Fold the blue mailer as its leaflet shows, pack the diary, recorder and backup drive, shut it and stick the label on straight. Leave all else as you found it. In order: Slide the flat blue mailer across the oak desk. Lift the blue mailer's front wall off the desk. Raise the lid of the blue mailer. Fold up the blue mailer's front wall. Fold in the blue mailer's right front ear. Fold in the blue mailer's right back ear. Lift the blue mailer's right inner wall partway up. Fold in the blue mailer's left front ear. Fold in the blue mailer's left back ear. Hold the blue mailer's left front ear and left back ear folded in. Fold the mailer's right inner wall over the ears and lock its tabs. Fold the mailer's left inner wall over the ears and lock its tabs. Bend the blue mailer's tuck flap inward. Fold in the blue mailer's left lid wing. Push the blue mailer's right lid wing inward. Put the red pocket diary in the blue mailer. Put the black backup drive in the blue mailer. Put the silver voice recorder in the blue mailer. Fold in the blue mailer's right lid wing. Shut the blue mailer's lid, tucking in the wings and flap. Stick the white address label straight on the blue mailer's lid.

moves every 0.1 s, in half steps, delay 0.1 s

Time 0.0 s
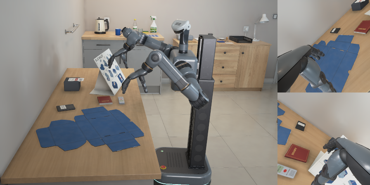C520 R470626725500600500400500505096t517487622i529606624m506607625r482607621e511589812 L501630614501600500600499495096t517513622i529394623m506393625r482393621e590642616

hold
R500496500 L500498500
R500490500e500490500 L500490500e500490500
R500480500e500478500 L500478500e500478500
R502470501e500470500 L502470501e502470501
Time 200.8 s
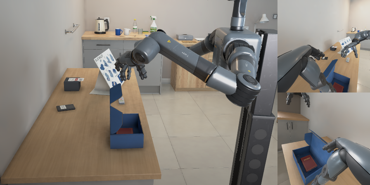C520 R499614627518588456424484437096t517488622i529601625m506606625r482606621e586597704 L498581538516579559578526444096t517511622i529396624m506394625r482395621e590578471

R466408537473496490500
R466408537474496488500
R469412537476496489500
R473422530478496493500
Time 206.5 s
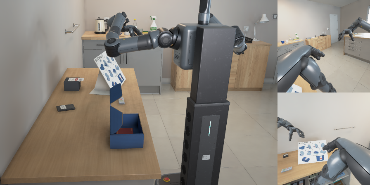C520 R596581797446568451419475553096t517488622i529601625m506606625r482606621e680588736 L504581756561579503470526408096t517511622i529396624m506394625r482395621e468578649

hold
hold
hold
hold
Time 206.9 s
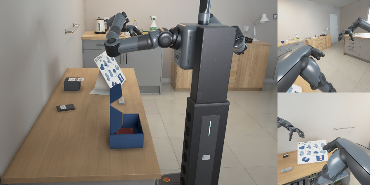C520 R596581797446568451419475553096t517488622i529601625m506606625r482606621e680588736 L504581756561579502470526408096t517511622i529396624m506394625r482395621e468578649

hold
hold
hold
hold
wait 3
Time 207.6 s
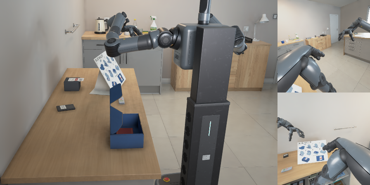C520 R596581797446568451419475553096t517488622i529601625m506606625r482606621e680588736 L504581756561579502470526408096t517511622i529396624m506394625r482395621e468578648

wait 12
L498500499
L489506491499498502500
L477516480498496503500
L460528467497492508500
L442538453496488509500
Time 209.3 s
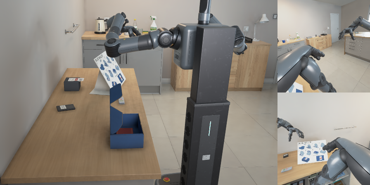C520 R596581797446568451419475553096t517488622i529601625m506606625r482606621e680588736 L502582755561580503471525408096t517511622i529396624m506394625r482395621e469578646

L434544445495486511500
L428548441494486513500
L428548441494488513500e516510446
L430548442492488512500e518510447
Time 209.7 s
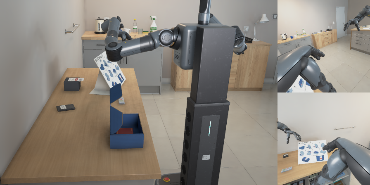C520 R596581797446568451419475553096t517488622i529601625m506606625r482606621e679588736 L487592743553584506479520404096t517511622i529396624m506394625r482395621e471582633

L427550443492486512500e520512451
L427550443494486513500e521512454
L427548443494486513500e520510458
L428548441494486513500e520508463
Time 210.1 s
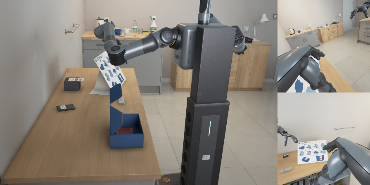C520 R596581797446568451419475553096t517488622i529601625m506606625r482606621e680588736 L471603730545589508488515402096t517511622i529396624m506394625r482395621e476584622

L428550441494486513500
L428550441494486513500
L427548443494486513500
L427548443492486512500
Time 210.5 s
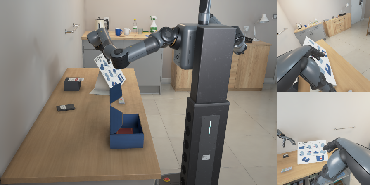C520 R596581797446568451419475553096t517488622i529601625m506606625r482606621e680588736 L455613718536593509497510401096t517511622i529396624m506394625r482395621e480587615

L429548444492486512500e511498479
L429548444494486513500e513500480
L429548444494486513500e512502486
L429548444494486513500e509504489
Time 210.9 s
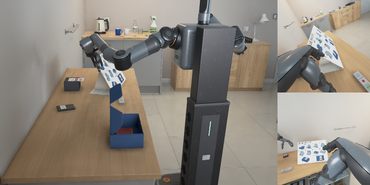C520 R596581797446568451419475553096t517488622i529601625m506606625r482606621e680588736 L439624705527596508507506400096t517511622i529396624m506394625r482395621e483587610

L430550442494486513500e507504493
L427548443494486513500e505506496
L427548443494486513500e502506501
L429548444495484511500e501506503
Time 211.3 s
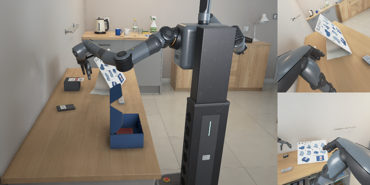C520 R596581797446568451419475553096t517488622i529601625m506606625r482606621e680588736 L423635693517598506517503402096t517511622i529396624m506394625r482395621e485588609

L429548444494484513500
L429550444494486513500
L429550444494486513500
L432552446494486513500
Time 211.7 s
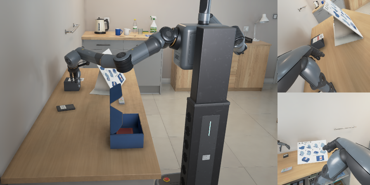C520 R596581797446568451419475553096t517488622i529601625m506606625r482606621e680588736 L407646680509600503528501404096t517511622i529396624m506394625r482395621e484590611

L443560456495488511500
L457570467497492508500
L476570482498496506500
L492560495
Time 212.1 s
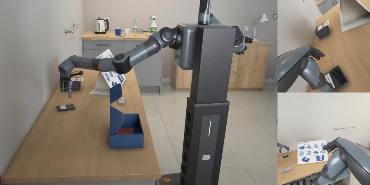C520 R596581797446568451419475553096t517488622i529601625m506606625r482606621e680588736 L396657671502600501536500407096t517511622i529396624m506394625r482395621e482594618

L498538499499498502500
L500516500
L502504501
hold
